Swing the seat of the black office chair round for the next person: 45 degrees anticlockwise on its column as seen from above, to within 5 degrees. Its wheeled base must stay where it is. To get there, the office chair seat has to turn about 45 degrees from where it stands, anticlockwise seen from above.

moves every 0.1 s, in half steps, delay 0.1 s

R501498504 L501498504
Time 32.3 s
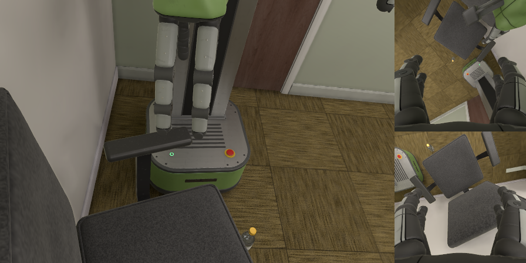C548 R509562318510599489488490401126t518426647i518574647m482574647r482426647e499525399 L540531334489599491418497558126t518574647i518426647m482426647r482574647e570497409

R497508511499498501500t500506500i500494500m500494500r500506500
R490526524497496506500t500512500i500489500m500489500r500511500
R485550545497494511500t500509500i500493500m500493500r500507500
R485568565497490514500t500507502i500489503m500489503r500511503
R490580579496488515500t500497500i500499500m500499500r500501500 L504498504
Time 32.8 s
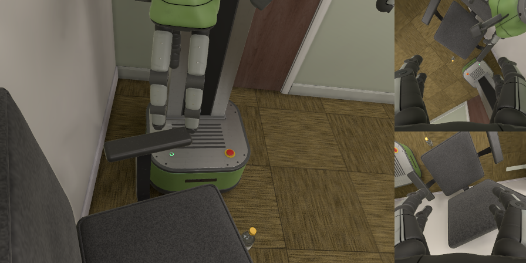C548 R507570324505599487492488401112t518437647i518564647m482564647r482436647e498531404 L540531334489599491418497558126t518574647i518426647m482426647r482574647e570497409

R497582583496488515500t500499499i500498499m500498499r500502499
R504582585497488517500t500500498
R510582585498488518500t500504500i500497500m500497500r500503500
R516580585500488517500t500516502i500478502m500478502r500522502
R520580584498490516500t500501500i500501500m500501500r500499500
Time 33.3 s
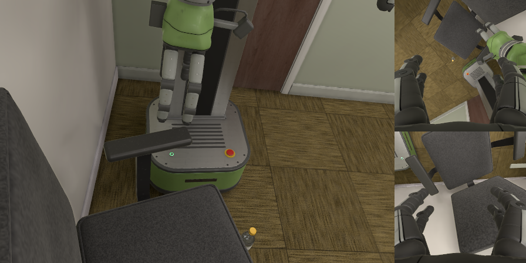C548 R506591344493598483505484401105t518438647i518560647m482560647r482440647e500551426 L540531334489599491418497558126t518574647i518426647m482426647r482574647e570497409

R521580585498490516500
R523580584498490516500
R525580584498490516500
R527580582500490514500
R526580581501488516500
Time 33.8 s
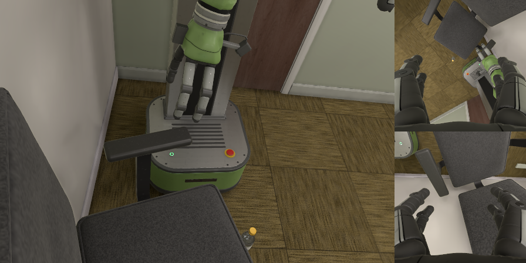C548 R512611365481596480516483403107t518439647i518561647m482561647r482439647e499564448 L540531334489599491418497558126t518574647i518426647m482426647r482574647e570497409

R526582578501488516500
R526586575498490516500
R526588573498490516500
R522592568501490516500
R516596562501490516500
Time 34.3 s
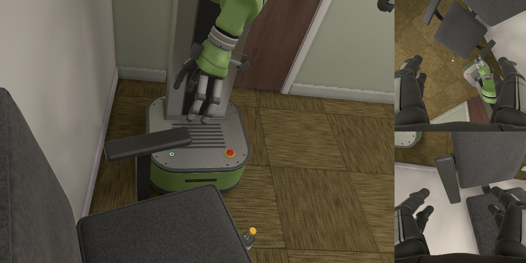C548 R517633384469592477527486405107t518439647i518562647m482562647r482439647e495569463 L541531334489599491418497558126t518574647i518426647m482426647r482574647e570497409

R509594547500490514500
R501584530500492511500
R491566514503494509500
R490548504503496506500
R492528500500496503500
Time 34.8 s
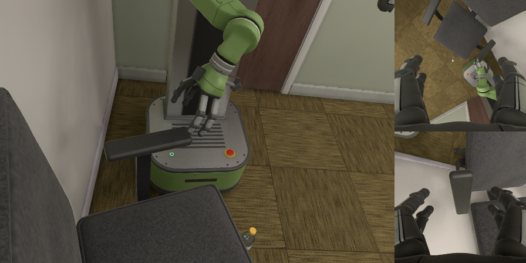C548 R518654393460589476535491407107t518439647i518562647m482562647r482439647e495573464 L541531334489599491418497558126t518574647i518426647m482426647r482574647e570497408

Re500514500
hold
R501498501
Rt500501500
R499506499t500505500i500496500m500496500r500504500
R494516494
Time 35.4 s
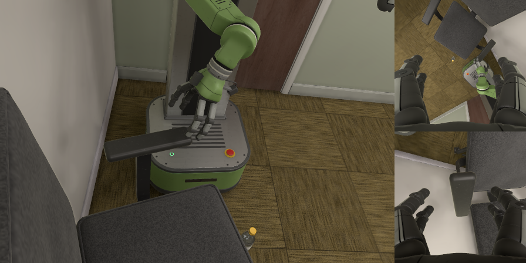C548 R517657392460588476536491407107t518439647i518562647m482562647r482439647e495574463 L541531334489599491418497558126t518574647i518426647m482426647r482574647e570497409

R487530490t500504500
R482542487t500502500i500496500m500496500r500504500
R480550486i500496500m500496500r500504500
R479552484t500502500i500496500m500496500r500504500
R480544488t500503500i500496500m500496500r500504500
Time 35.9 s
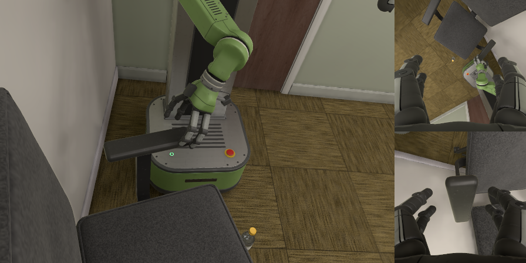C548 R513665389460588476536491407096t518444647i518556647m482556647r482444647e498575460 L541531334489599491418497558126t518574647i518426647m482426647r482574647e570497409

R485534493t500503500i500496500m500496500r500504500
R490520496t500503500i500496500m500496500r500504500
Rt500503500i500496500m500496500r500504500
Rt500503500i500496500m500496500r500504500
Rt500503500i500496500m500496500r500504500
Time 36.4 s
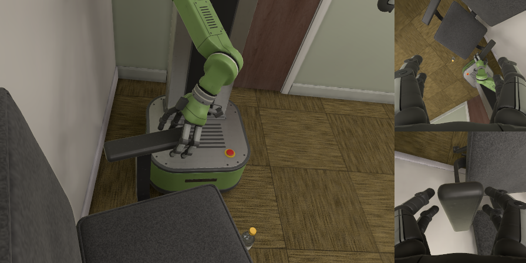C548 R510673387460588476536491407086t518448646i518550647m482550647r482450647e499576457 L541531334489599491418497558126t518574647i518426647m482426647r482574647e570497409

Rt500503500i500495500m500495500r500505500
Rt500503500i500495500m500495500r500505500
Rt500503500i500495500m500495500r500505500
Rt500503500i500495500m500495500r500505500
Rt500503500i500495500m500495500r500505500
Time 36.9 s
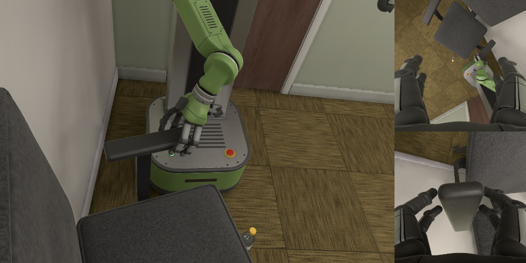C548 R510673387460588476536491407074t518453646i518543647m482543647r482457647e499576457 L541531334489599491418497558126t518574647i518426647m482426647r482574647e570497409

Rt500504500i500495500m500495500r500505500
Rt500505500i500495500m500495500r500505500
Rt500505500i500495500m500495500r500505500
Rt500505500i500495500m500500499r500505500
Rt500505500i500495500m500501500r500505500
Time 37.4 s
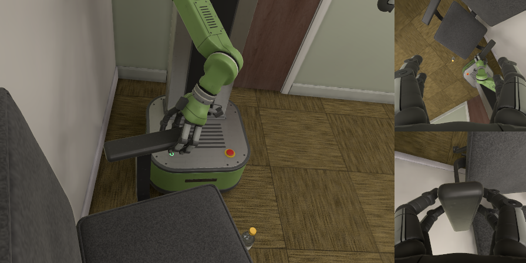C548 R510673387460588475536491407061t518460646i518537647m482538647r482463647e499576457 L541531334489599491418497558126t518574647i518426647m482426647r482574647e570497409

Rt500505500i500500499r500500499
Rt500505500
Rt500505500
Rt500505500
Rt500501500
Rt500510497i500483497m500483497r500516497
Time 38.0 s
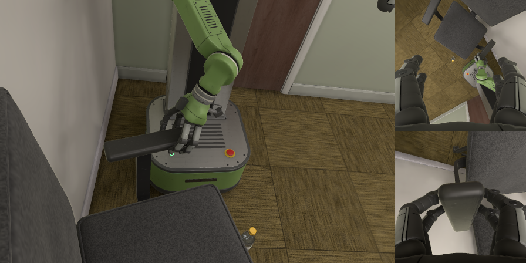C548 R510673387460588476536491407054t518468647i518537646m482540647r482463646e499576457 L541531334489599491418497558126t518574647i518426647m482426647r482574647e570497409

Rt500521494i500468492m500467492r500531492
Rt500528490i500459485m500459486r500540486
R503496503500502500500t500526491i500461486
Rm500460486
hold
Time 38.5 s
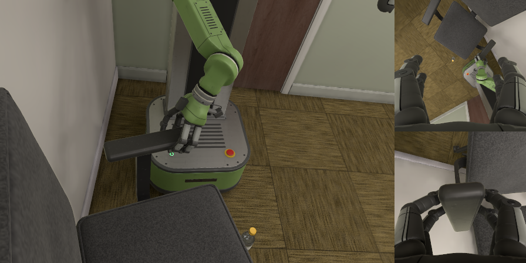C548 R510674387459588476536491407047t519471646i518534646m482537646r482467646e499576457 L540531334489599491418497558126t518574647i518426647m482426647r482574647e570497409

hold
R499494501499498499500
R492494500499496499500
R483494500500494500500
R476494498500492500500
R463494497500488500500
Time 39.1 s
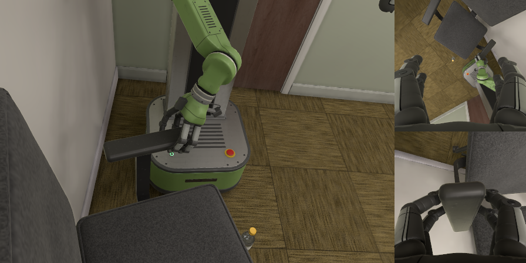C548 R509674387461588474539491408047t519471645i518534646m482537646r482467645e499576458 L541531334489599491418497558126t518574647i518426647m482426647r482574647e570497409

R449494494500484500500
R431494489500480503500
R414496486500476503500
R496502501500504497500 L484500501
R518502502500512497500 L483500500
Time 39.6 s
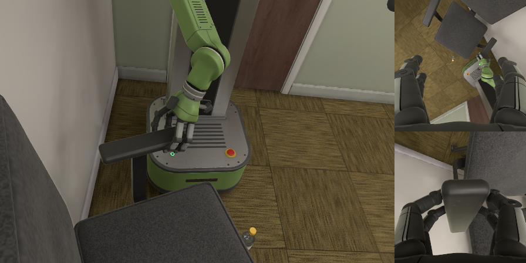C548 R503673386464588470550490414046t520474645i518536646m482538646r482467645e495576463 L543531335489599491418496558126t518574647i518426647m482426647r482574647e570497409

hold
hold
R507498502 L521496507
R511498503 L521496507
R508498503 L513498504
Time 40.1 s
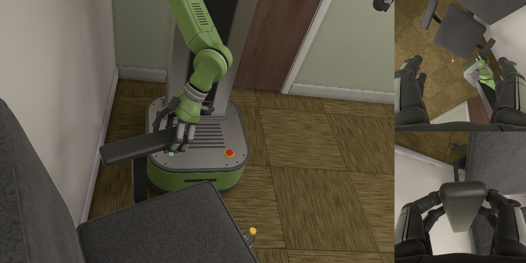C548 R506674387464589471547491412046t518472645i518534646m482537646r482467645e496576461 L540531334490599491418497558126t518574647i518426647m482426647r482574647e569497408

R497498500499502496500
R487498498
R482498498500498497500
R482498498500496497500
R484498498500496497500
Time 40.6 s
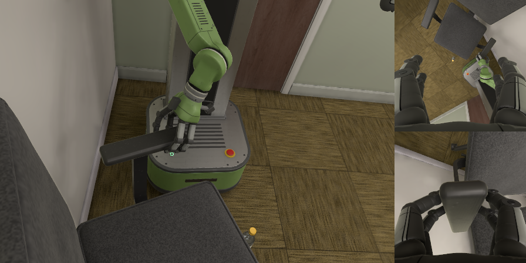C548 R505674386464589471548491413046t519473645i518534646m482537646r482467645e496576461 L541531334489599491418497558126t518574647i518426647m482426647r482574647e570497409

R484498498500498497500 L503500503
R484498498500498497500
R486498497499496496500
R486498497500496497500
R486498497500498497500 L499498504
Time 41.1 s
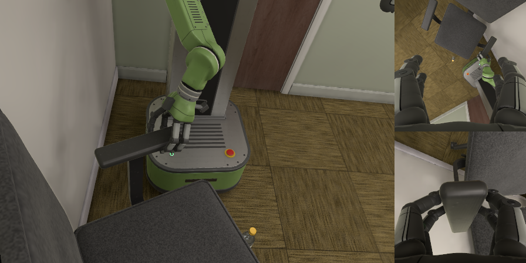C548 R502674386466589469552490415046t519473645i518534646m482537646r482467645e495576463 L541531334489599491418497558126t518574647i518426647m482426647r482574647e570497409

R486498497500498497500
R486498497500496497500
R486498497
R487498496499498496500
R486498497500498497500 L500498503
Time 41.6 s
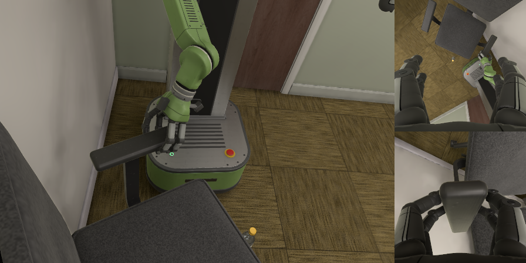C548 R499674385467589468555490417046t519472645i518534646m482537646r482467645e494576465 L541531334489599491418497558126t518574647i518426647m482426647r482574647e570497409

R487498496500496497500
R487498496
R486498494500498497500
R486498494500496497500
R486498494
